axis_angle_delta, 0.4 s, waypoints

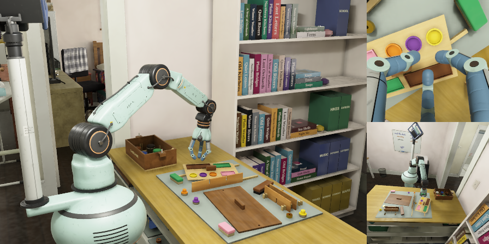R 200 -554 916, 1 14 -99, 91 42 6, 26, tips 0 -21 147, 18 10 147, -18 10 147. Base. Camera -1311 254 1586, 87 -42 -28, -43 -90 -1

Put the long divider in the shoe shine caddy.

position: -13.1 -6.1 -2.4; rotation: 0.00 0.14 -0.99 26.6; thumb: 0.0 -0.1 0.0; index: 0.0 0.1 0.0; middle: 0.0 0.0 0.0
base: 0.0 0.0 0.0
